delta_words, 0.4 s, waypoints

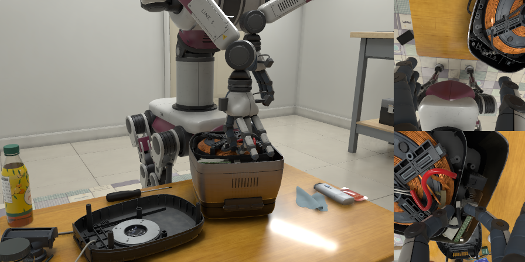R 107 287 916, 0 100 0, 48 0 -88, 15, tips 0 -17 145, 23 102 130, 0 15 146, -23 102 130. L 171 205 1197, 0 100 0, -88 0 -47, 126, tips 0 76 145, 23 -74 147, 0 -74 147, -23 -74 147. Camera 477, 0 26 97, 100 -1 0

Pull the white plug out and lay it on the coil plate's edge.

R right 0 close 13t500507500i500500499m500493500r500501499 L up 1
